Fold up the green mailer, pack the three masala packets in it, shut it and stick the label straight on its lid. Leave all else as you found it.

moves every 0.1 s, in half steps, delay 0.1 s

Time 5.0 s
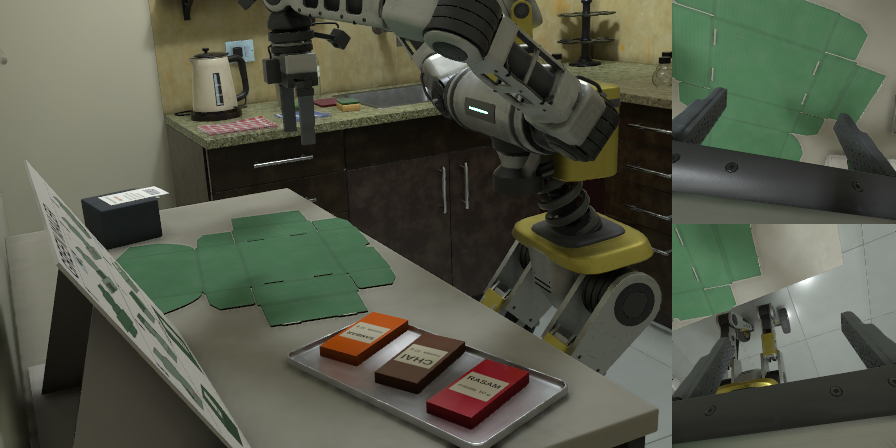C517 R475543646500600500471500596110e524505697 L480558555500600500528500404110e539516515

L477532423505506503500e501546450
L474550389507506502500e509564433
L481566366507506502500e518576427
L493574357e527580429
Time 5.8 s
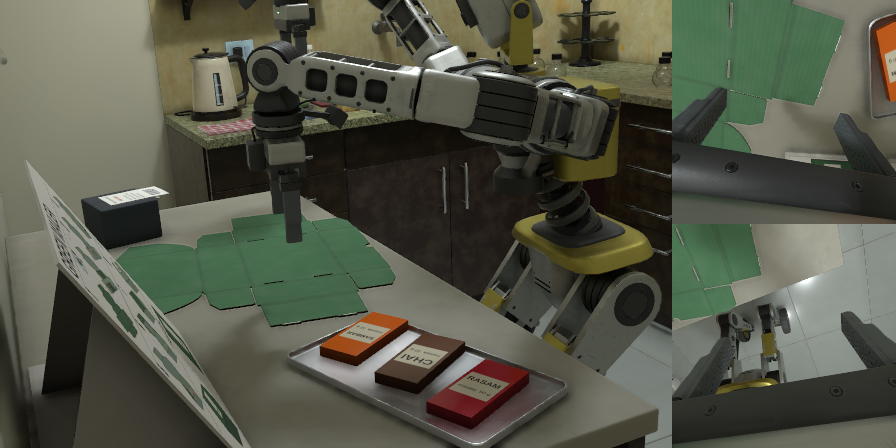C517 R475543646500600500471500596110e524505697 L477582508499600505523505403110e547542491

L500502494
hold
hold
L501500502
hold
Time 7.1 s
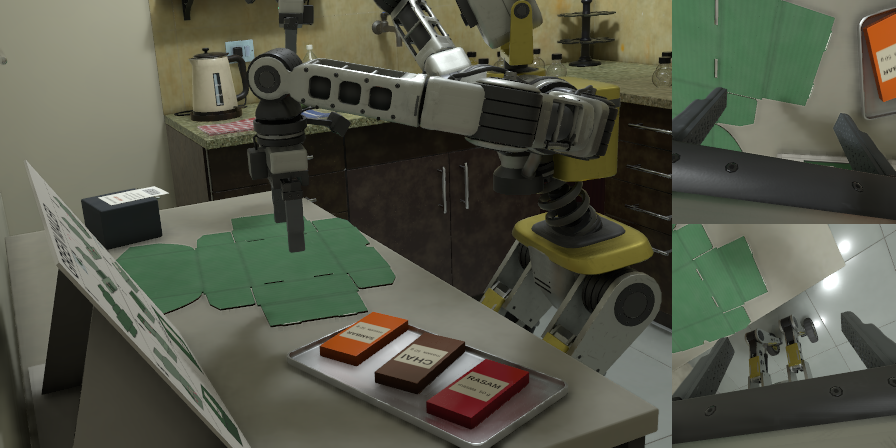C517 R472541654491598485495514599110e529508704 L477582508499600505523505403110e547542491

R481496538469538506500e530534544
R481498536466540505500e529542546
R478500535462542504500e527548547
R477504531457542503500e524556545
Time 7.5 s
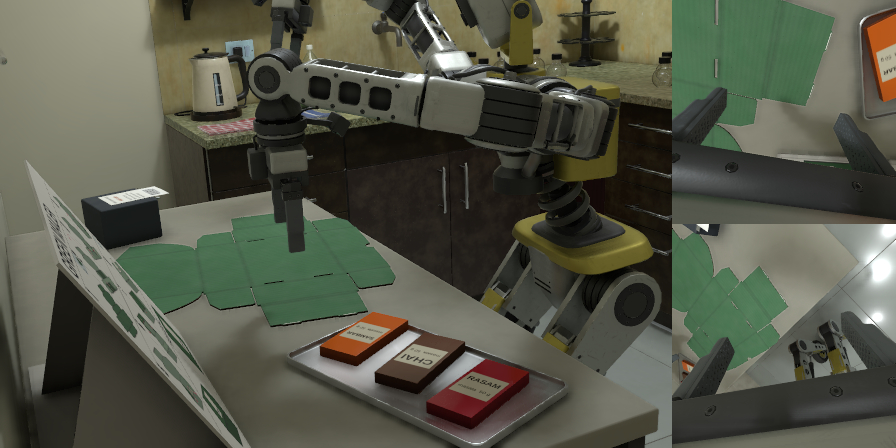C517 R467541663477590463526543587110e537518717 L477582508499600505523505403110e547542491

R474506526454540500500e520564542
R472506518449538497500e512568538
R471508508447536494500e505574534
R470508496444534490500e497578528
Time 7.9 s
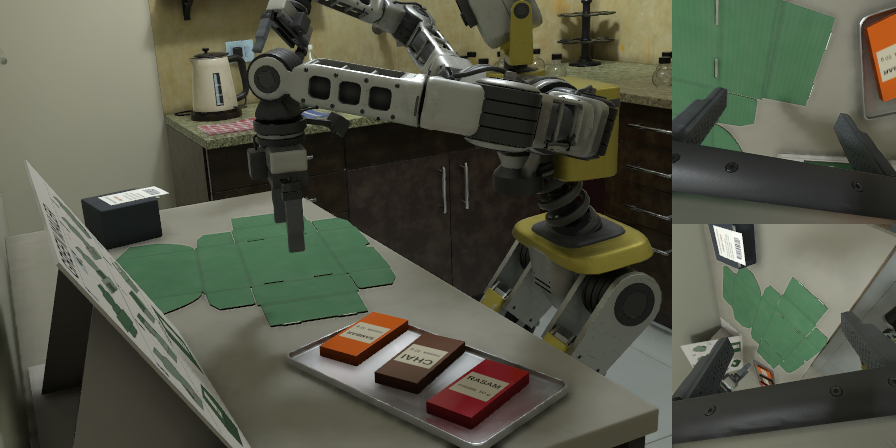C517 R461542667465571440549569553110e540534725 L477582508499600505523505403110e547542491

R466506482443528486500e487580520
R467502468442522484500e478578512
R469498452445516481500e466576503
R473498445454508483500e453568494
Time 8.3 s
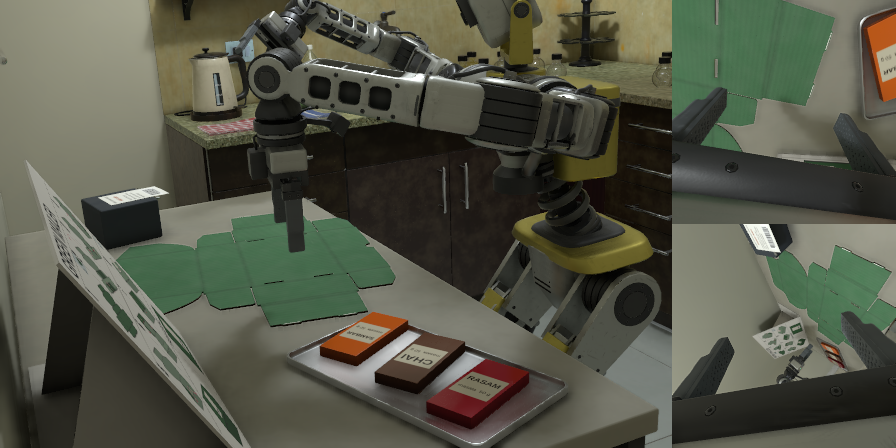C517 R454542660459545421564576510110e535551728 L477582508499600504523505403110e547542491

R477506444470498487500e449564487
R481516445486490495500e440556479
R485526442503482503500e439536473
R487536437517476508500e435522466
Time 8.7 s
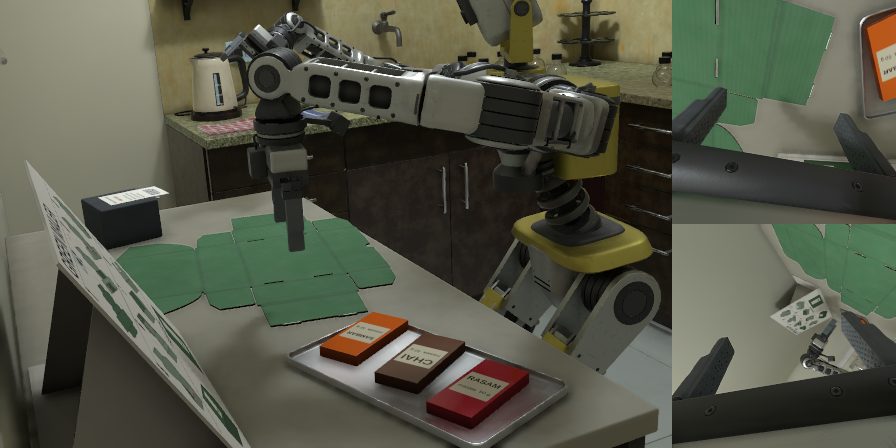C517 R449546647467537413567574505110e522563723 L477582508499600504523504403110e547542491

R492548430526470512500e428516455
R496566422534464512500e428510449
R504576420539458512500e429498442
R510574427541456514500e438488444
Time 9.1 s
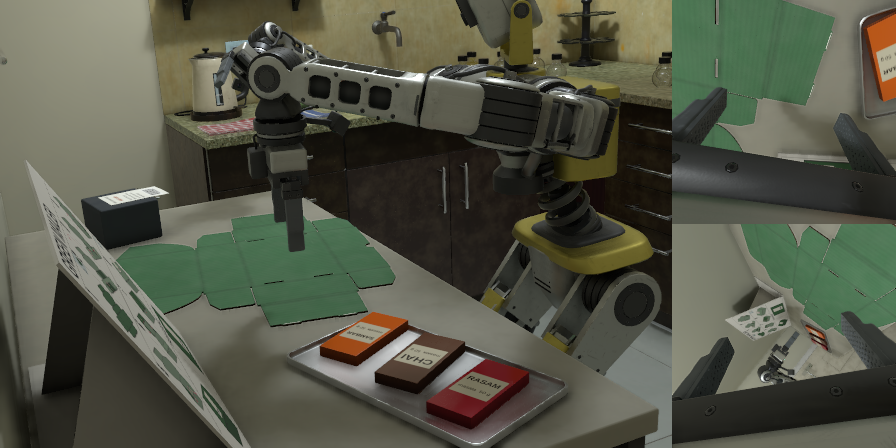C517 R448560630487555418554573541110e507565712 L477582508499600504523505403110e547542491

R512570437541456516500e443484443
R513562447541456516500e450478443
R513554457543458515500e456470445
R512546468543460515500e463464448 Le500502500
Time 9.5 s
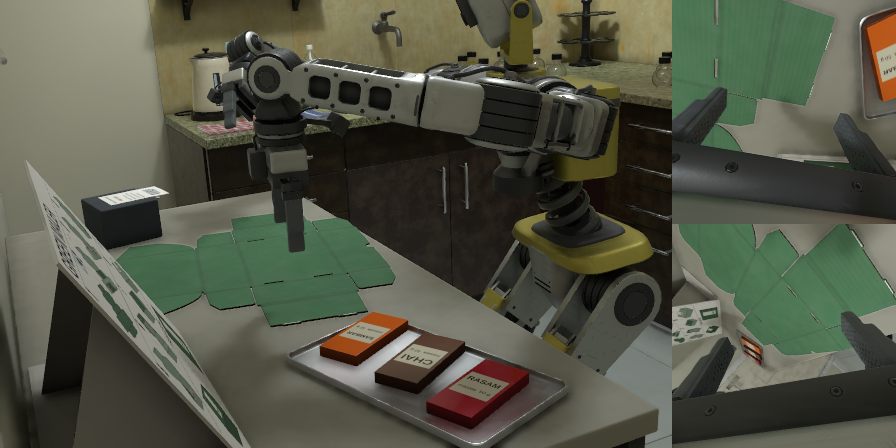C517 R451572619502576435530562573110e498562702 L477582508499600504523505403110e547542491

R511538478541464516500e470462450
R507530486539466514500e474466451
R502522493537470513500e479464454
R500516500534474512500e485460459
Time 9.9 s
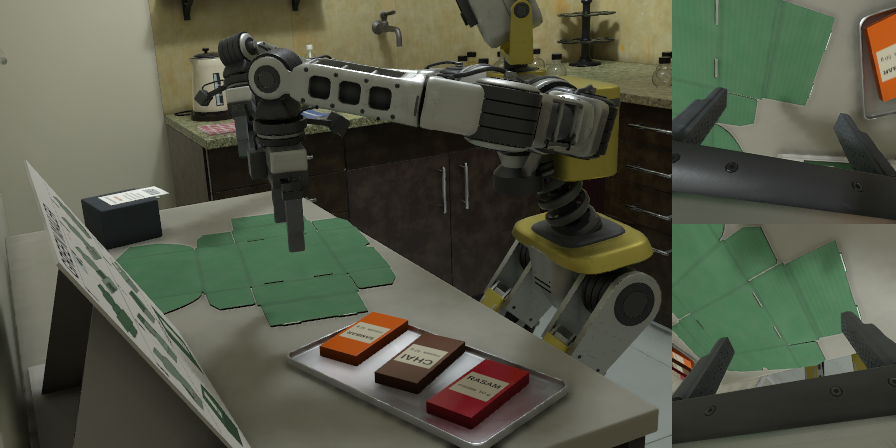C517 R453581614507594467498534594110e489552688 L477582508499600504523505403110e547542491

R499510504530478511500e488466464
R497504505527482509500e491472467
R495502505523486508500
R497500505518488506500e497480480
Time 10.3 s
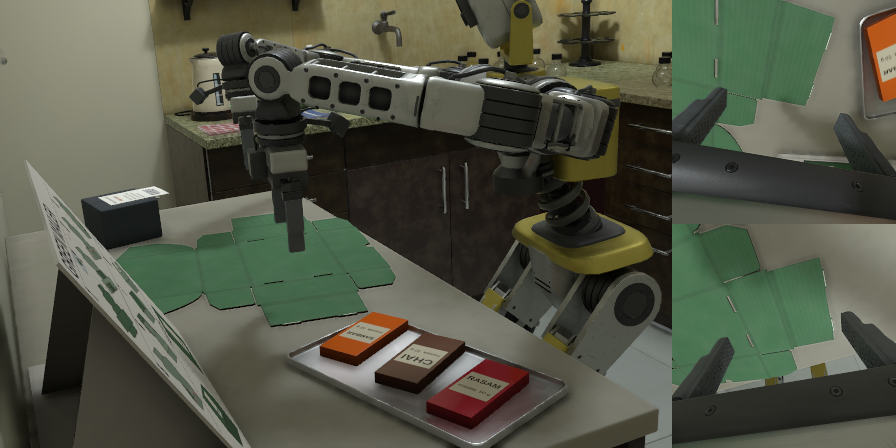C517 R452582615504599486483514598110e488546683 L477582508499600504523505403110e547542491

R497500505514490505500
R499500504509494504500
R499500502
hold
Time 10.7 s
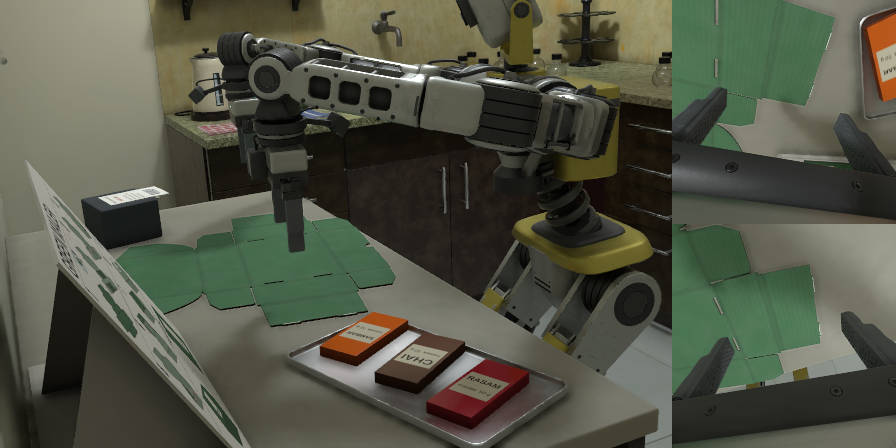C517 R452582616501600496477504597110e487543679 L477582508499600504523505403110e547542491

hold
hold
R499544498 L500544500
R499588498 L500588500
R499604498e496538507 L500604500
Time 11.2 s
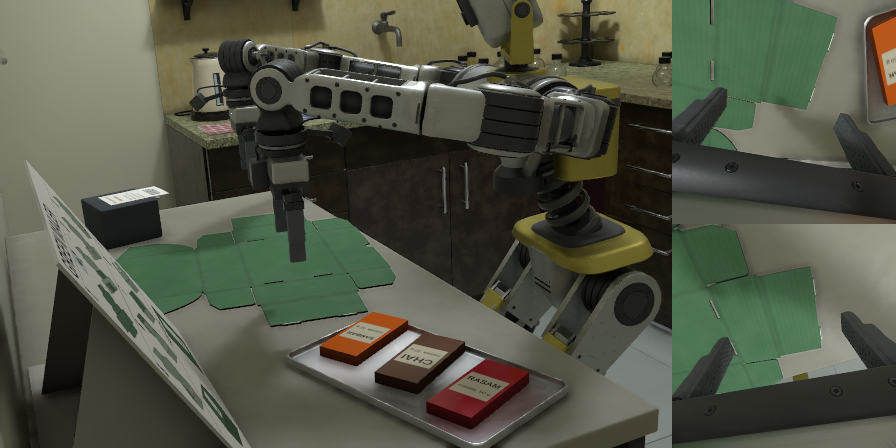C517 R452592616501600496477505597110e487548680 L477592508499600504523505403110e548546490

R502594499502500499500 L500596500498498501500
R502568501 L502568499
R501542502 L500540500500500500500
R500526500 L500526500
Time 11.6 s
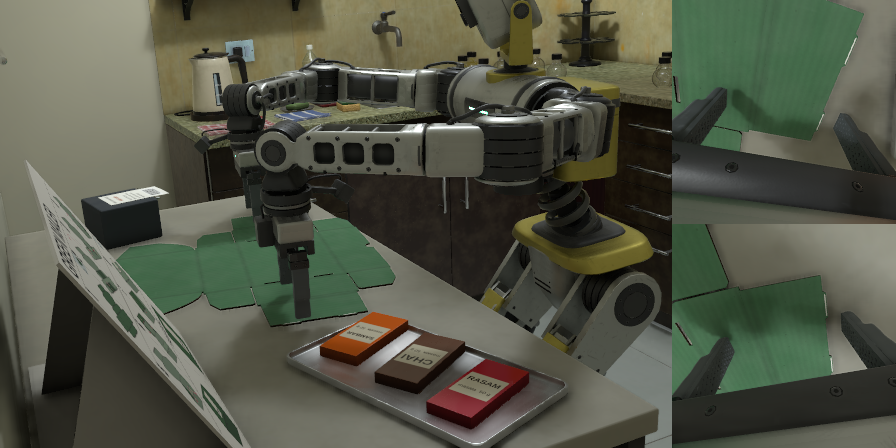C517 R452607616501600496477504597110e486554681 L478607508499600504523504403110e548553488

R500524500 L500524500
R500516500 L500516500
hold
hold
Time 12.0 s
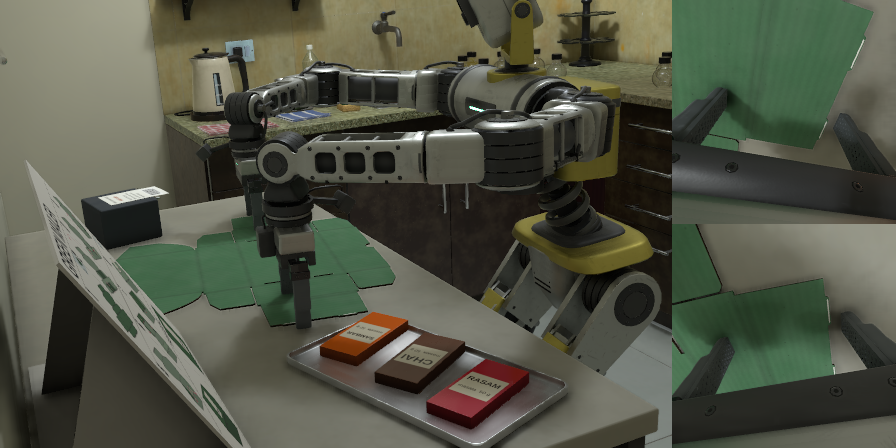C517 R452609616500600497477503597110e486555681 L477609508499600503523503403110e548554488

R500506494 L499506504
R503504489 L497506511
R504504482 L497504519
R505502478 L496502524
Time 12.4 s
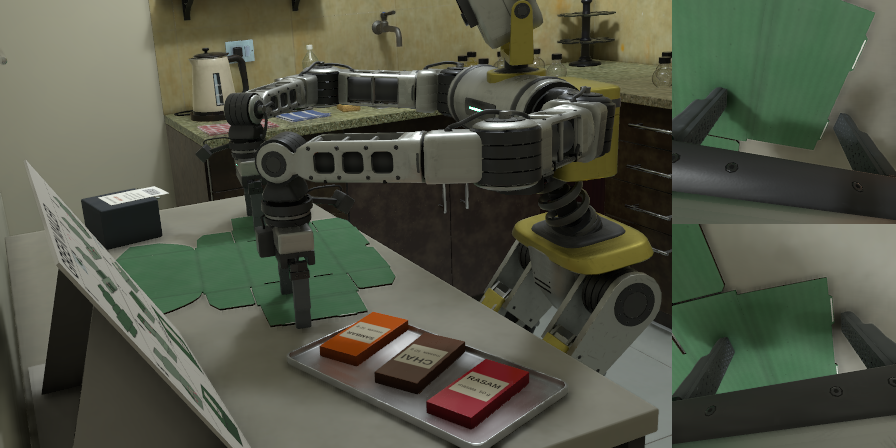C517 R452610615501600497477503597110e486555680 L477610509499600502524503403110e547554489

R504494482 L494496518
R505484486496500499500 L495484514
R506466482 L496466518
R506454476 L495454526
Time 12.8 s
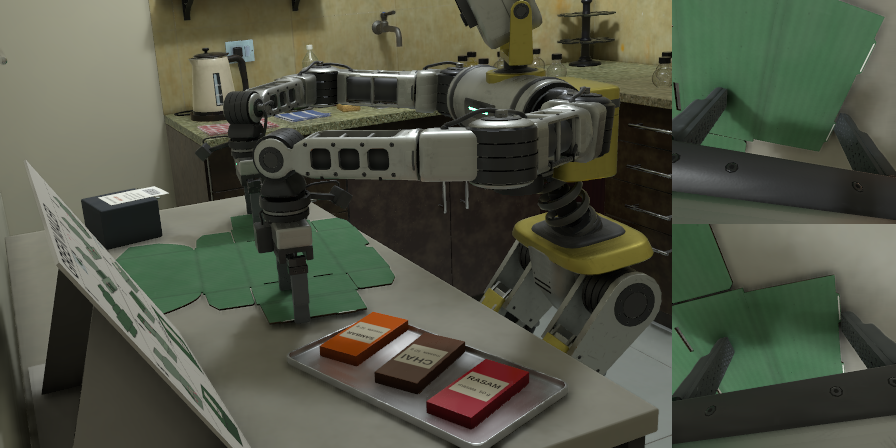C517 R452606614501600498478502598110e486553679 L477606510500600502524502403110e547553489

R509450464 L491450536
R511454458 L489454544e485476514
R513462449 L487464553e482478517
R513470449 L487472551
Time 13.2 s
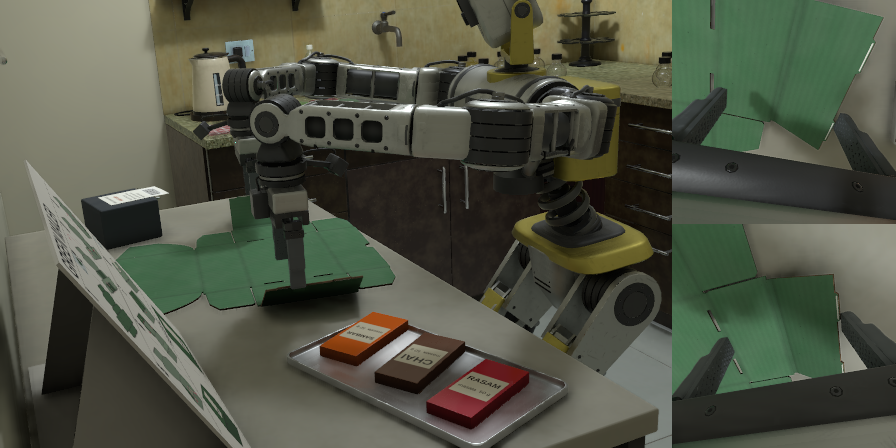C517 R453597609500600499478501598110e485549675 L476596515499600501525501403110e545548491

R506466467 L490466534
R494460487 L489460511
R470464487 L468466498
R447484473 L440484499
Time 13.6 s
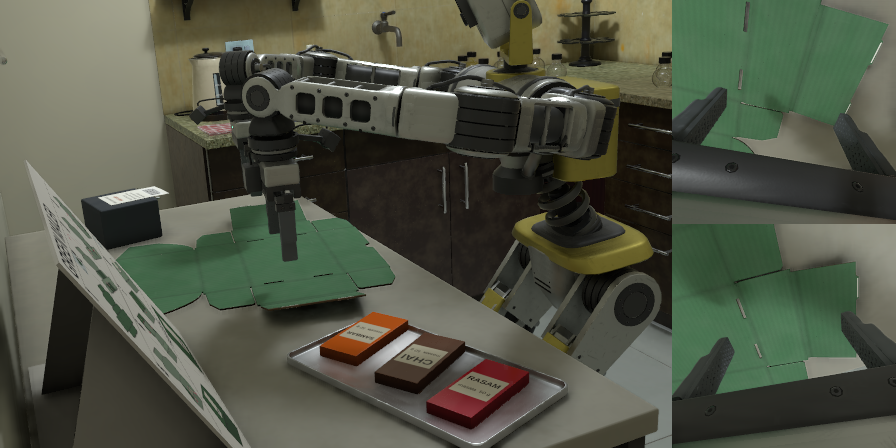C517 R452588603501600496477504597110e484545668 L472588520499600503524503403110e540544496

R428518457 L417516508
R428544447 L411542515
R452562451 L433562522
R478570464 L464572522
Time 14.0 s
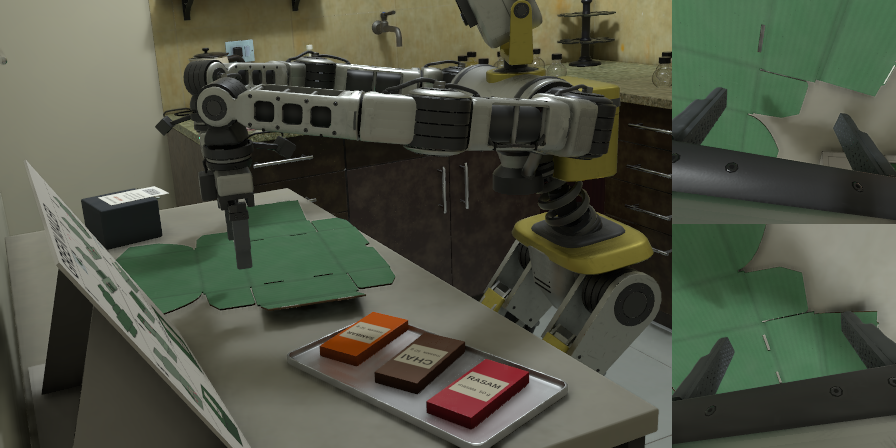C517 R438596593502600496477504597110e483549650 L455596523500600504523504403110e526548511

R494566479 L486568516
R499556490 L496554507
R499532498 L499530502
R500510500 L500510500
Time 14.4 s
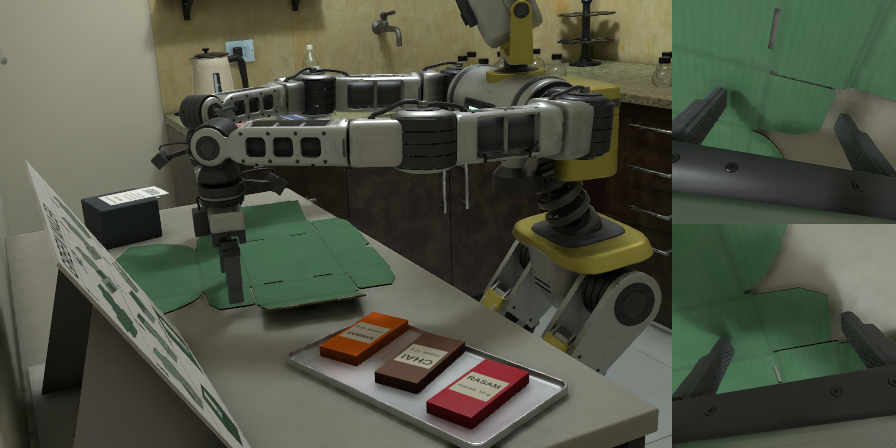C517 R437607590501600496477504597110e483554647 L453607525499600504523504403110e525553513

hold
hold
R499510498 L499512502
R500520494 L497520505
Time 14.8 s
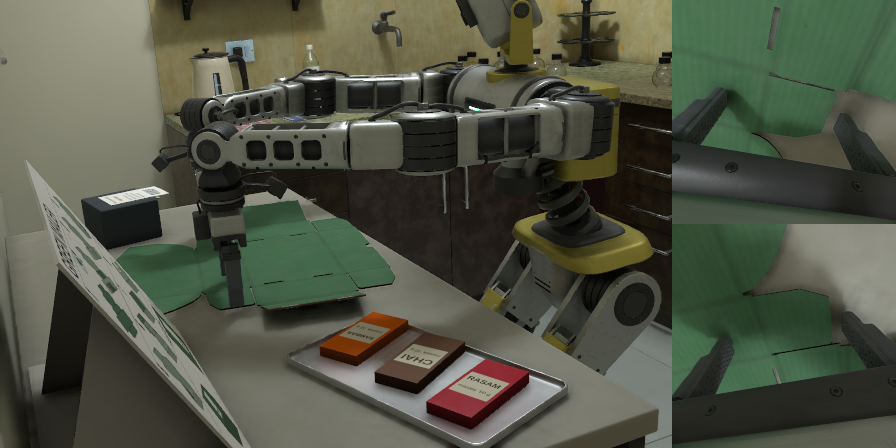C517 R437608590501600496477504597110e483555647 L453608525499600504523504403110e525554513

R501516489 L497516511
R502504485 L496504516
R504498484 L496498516
R502490491 L496490509
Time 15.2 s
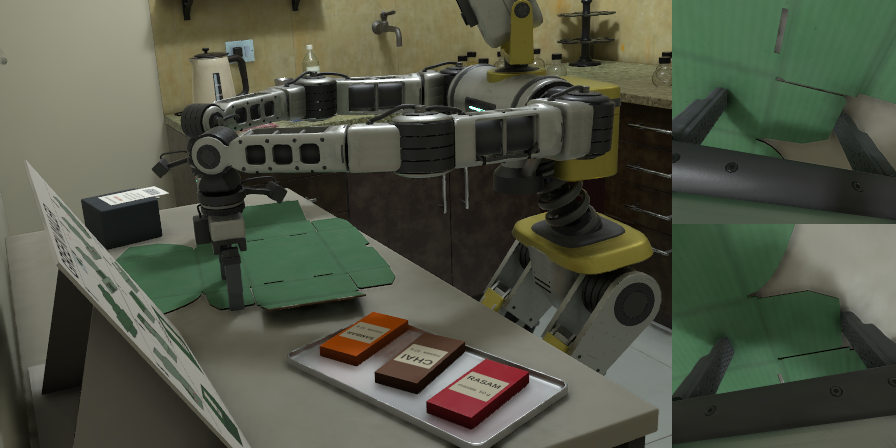C517 R438610588501600497478503597110e483556645 L452610526500600503524503403110e524555514

R503474489 L497474511
R505460486494498500490 L497462513507500502490
R506450482487498497500 L496450518514502505500
R508446475478498494475 L495444526522502506475
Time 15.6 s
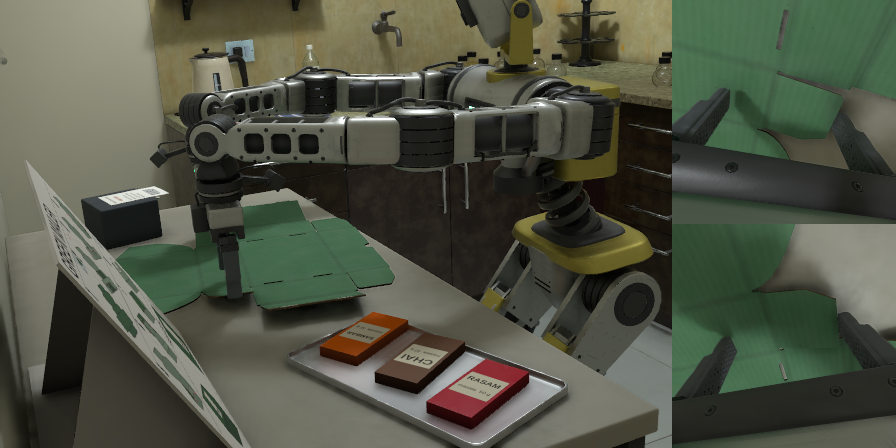C517 R437602587501600494477506597102e483552645 L452602527498600506524506403101e524551514

R510456468471498493500 L492456533528502505500
R512478453469498492479 L490480548533502506479
R512494451468500490500 L488496547533502506500
R513514449468498490479 L488518549532502504479
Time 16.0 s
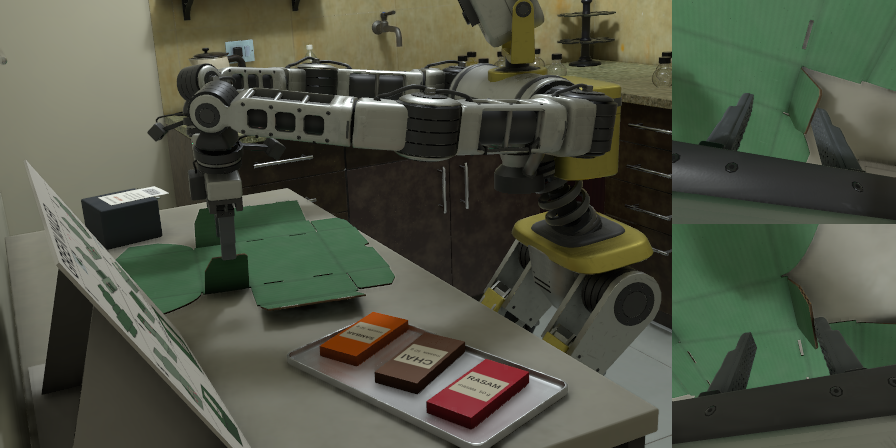C517 R439591582505597476478525594060e483550648 L451591533493597524523525406060e525549513

R512536453470498489500 L488536547530500504500
R510550460475500490496 L489550538526500503496
R505560465481502493500 L490562532521500503500
R506540469487500497500 L494542531514500505500
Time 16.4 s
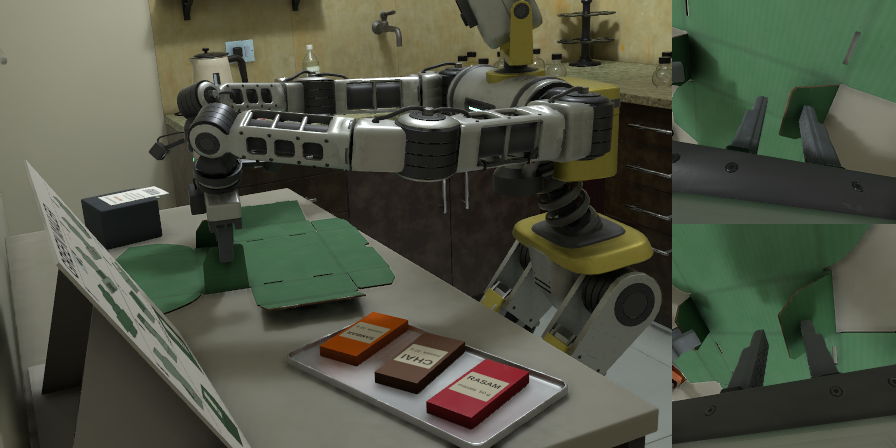C517 R441599573510591459480542588035e483558650 L448599542490591541521542412034e525557511

R506538478 L497540521507500502500
R503538487 L497538511
R501524496498500501500 L497522505
R500508500 L500508500
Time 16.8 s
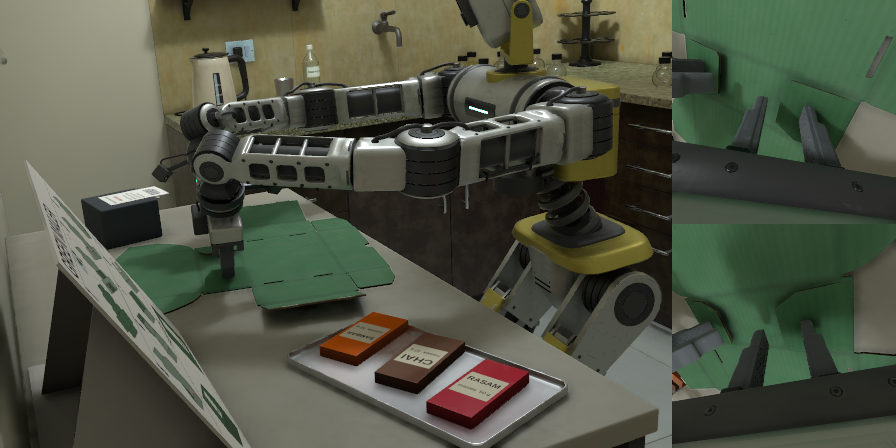C517 R442605570510589456479545587035e483562649 L448605545489589544521545413034e525560512

R499484504504500499500 L501486496498500499500
R497458511508500500506 L501458489493500498506
R494436524511500503500 L506436478489500497500
R492432533511500503511 L510432468487500497510
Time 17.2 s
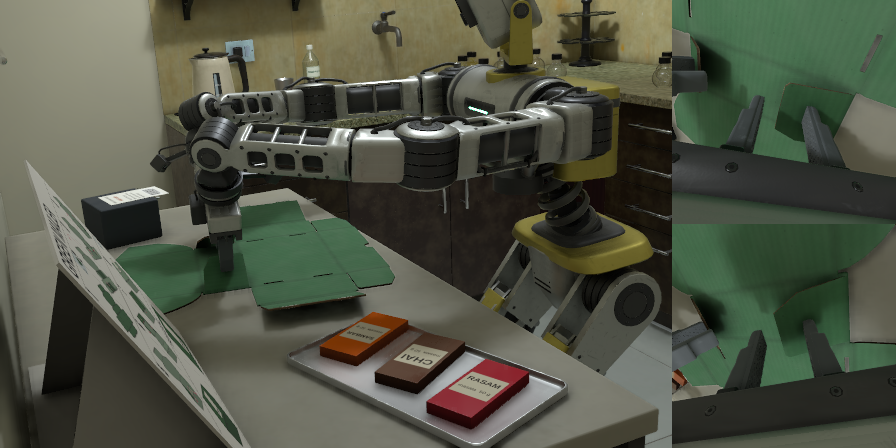C517 R441597572509591461479540589041e483557648 L449597542490592539521540411040e525555512

R492442533511500503500 L508442467489500497500
R499456529511500501500 L509456473491500496500
R527476530511500501500e501476533 L536476486489500497500e523476469
R556494533511500503540 L565494497489500497540
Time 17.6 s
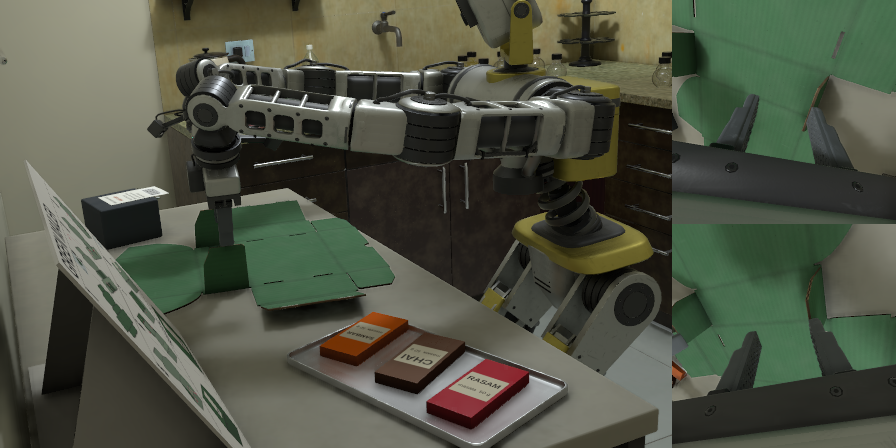C517 R443588579508595468478533592050e483550652 L453588537493595531522532408050e527548510

R571510535511500503540 L581510501489500497540
R573524534513500503530 L581524501489500497530
R574534536513500503500 L581534501487500497500
R573538534513500501500 L581536501487500497500
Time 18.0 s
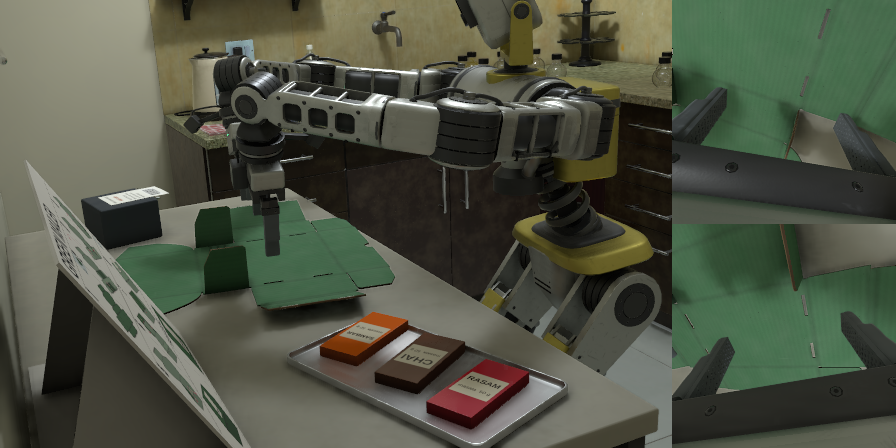C517 R457591586505597476478524594110e483549663 L468591537494597523523524406110e536549499

R571538535513500501500 L579536502489500497500
R569538535513500503500 L579538502488500495500
R571538535515500502500 L581538499488502495500
R571536535515500500500 L579536500488502495500e539500475
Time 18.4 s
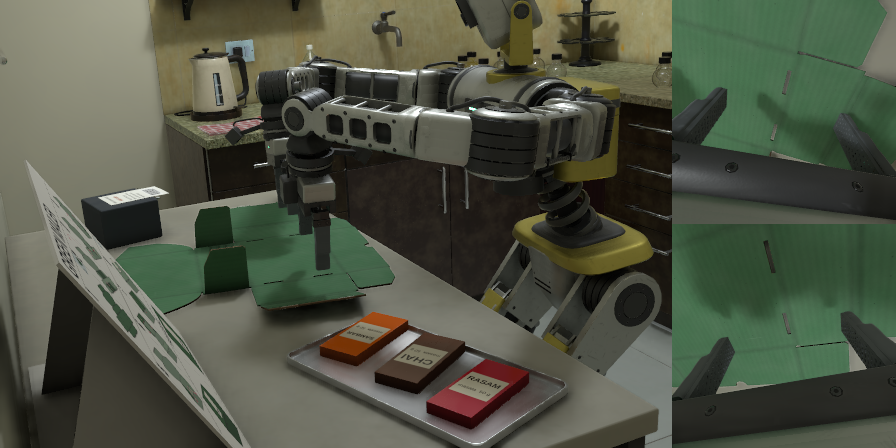C517 R472599594502599486478514596110e484551672 L486599537496599514523514404110e547551490

R571536535513498501500 L579536502486500495500
R568536536511500503500e504500515 L577534502487500497500
R545524523509500502500e502496508 L552524501493500498500
R517508508 L518510499
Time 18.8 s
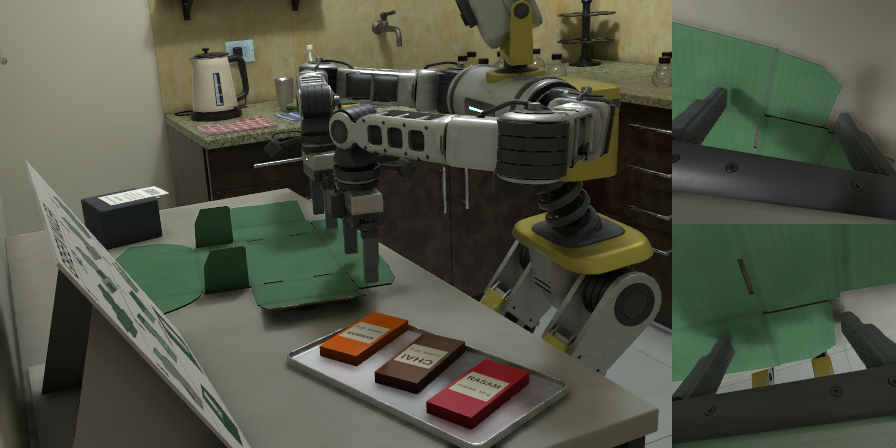C517 R488607602501600495477505597110e485552676 L503607537498600504523504403110e555551485

L502502499499500498500
hold
hold
hold
R499510498 L499512502
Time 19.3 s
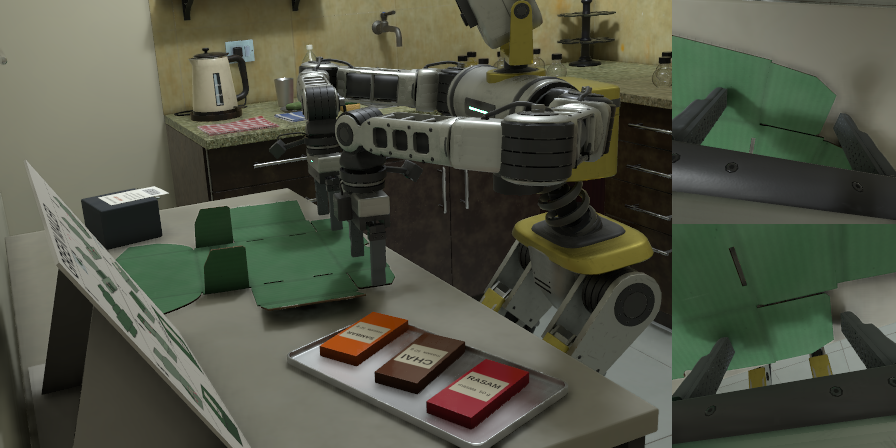C517 R488607602501600496477504597110e485552676 L504607537499600504524504403110e556552484

R501520496 L498522507
R501516489 L497516511
R502504485 L496506516
R502498485 L496500516
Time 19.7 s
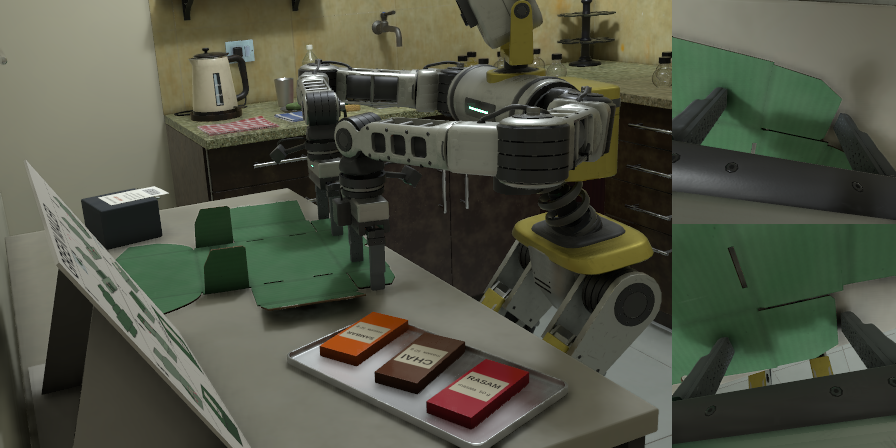C517 R488609601501600497477503597110e484553674 L503610538499600503524503403110e554552485

R501490489 L497490511
R503474489 L497476513
R505460486491500498490 L498462515507500502490
R504450482484500496500 L496450518516500504500
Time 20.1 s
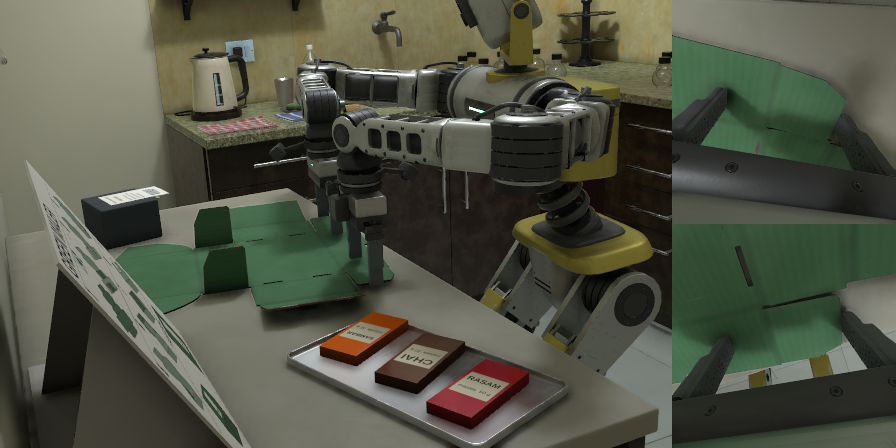C517 R488607600501600498477502597110e484551673 L503607539500600502524502403110e553552486

R505446478476498494473 L495446522524502506470
R508456469471498493500 L493456529529502507500
R511474458469500494478 L491472537531500506460
R511490456469500492500 L489488544533500508460
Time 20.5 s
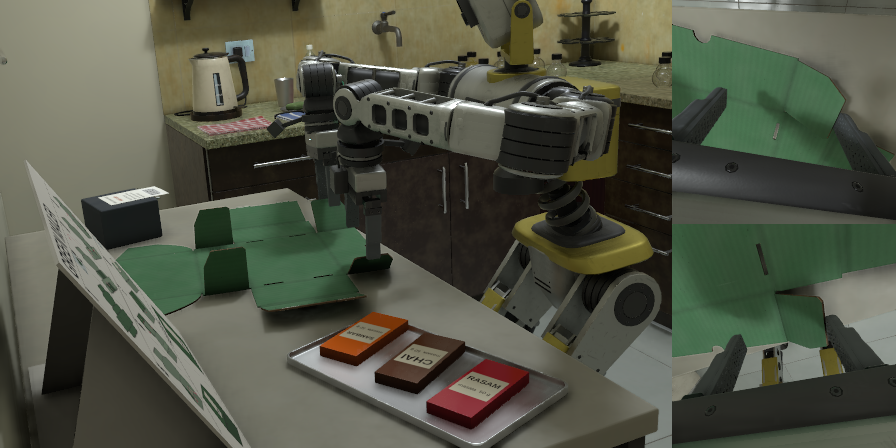C517 R489596597503599486477515596082e486549677 L503596541496599513523514404105e556549484

R510514454468498490479 L489516551535502505467
R510532454470498489500 L490538546534502503500
R510550458475500490496 L490550540530500504497
R508570467482500494500 L488550534522500506500e509530494
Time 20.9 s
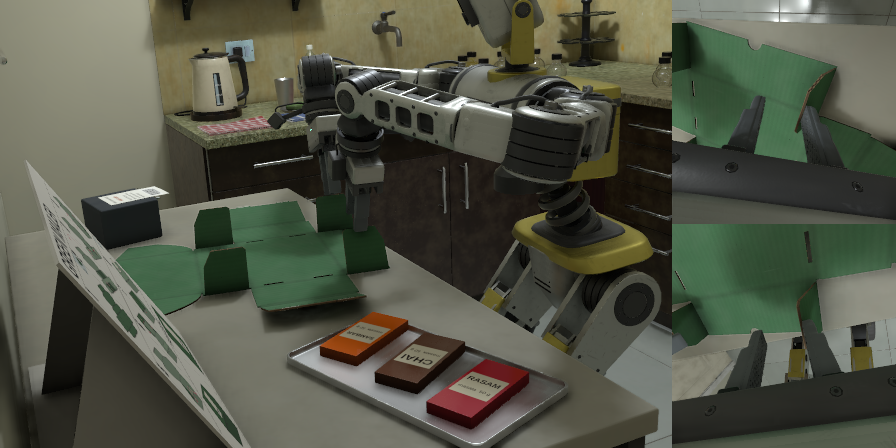C517 R491591588508593465478536591037e486552679 L501593550492594533522534409040e557552483

R507548471483500498500 L494540531514500505500e498518501
R507540480 L497538521e494516502
R503536487 L497536511e494514502
R500522494 L497522505
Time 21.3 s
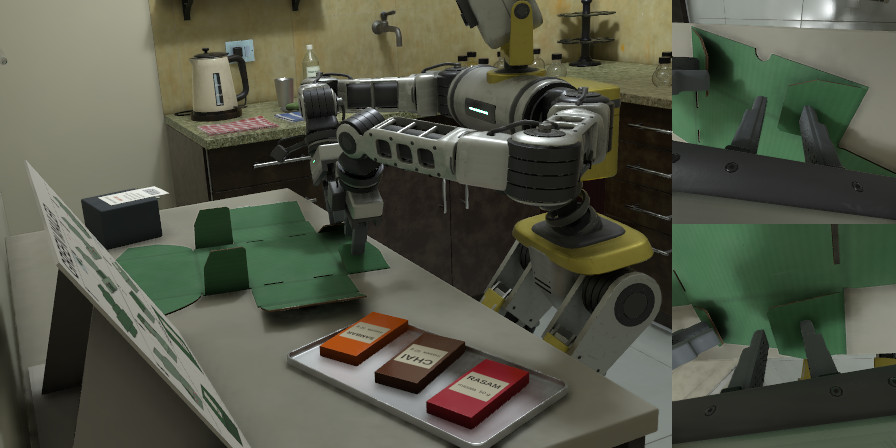C517 R493605582511589456479545587035e485561678 L499605557489590543521545413035e557558483

R499506498 L499510502
R499484502504500499500 L501486498498500499500
R497456511508500500506e499466496 L501460489493500498505e498494501
R494436524509500504500e503454503 L504438476491500498500e501468502
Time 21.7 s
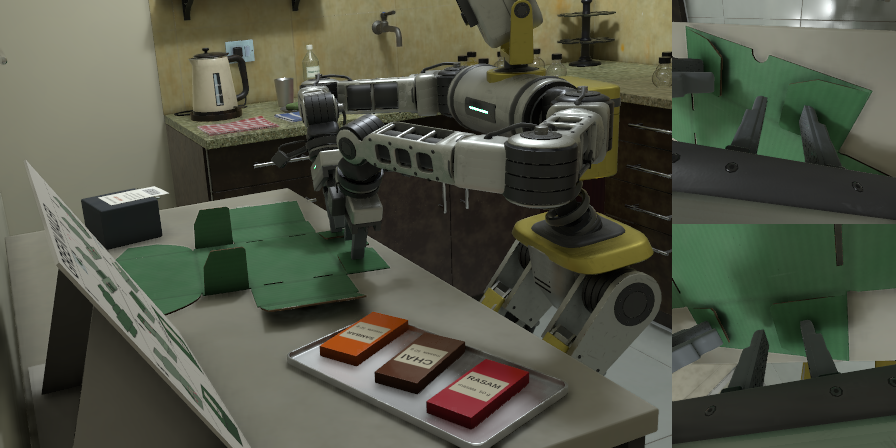C517 R493604582510590458479544587035e485560678 L499604557490590542521543413035e557558483

R492434533511500503514e505456509 L508434467489500497510e508454500
R492442533511500501500 L508442469489500497500
R494456524509500502500 L508456475491500498500
R497476513 L504474484
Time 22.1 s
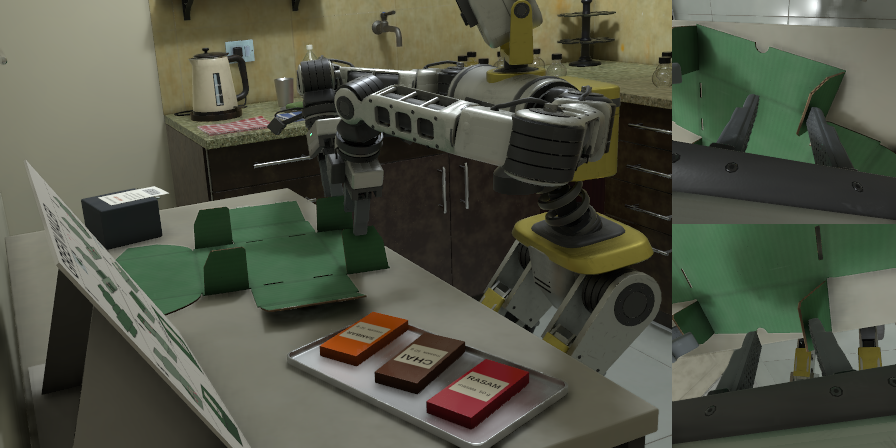C517 R491589589508593465478536591050e486550679 L501590550491594534522535409050e558550483

R499492504 L501492496498500499500
R500500500502500499500
hold
hold
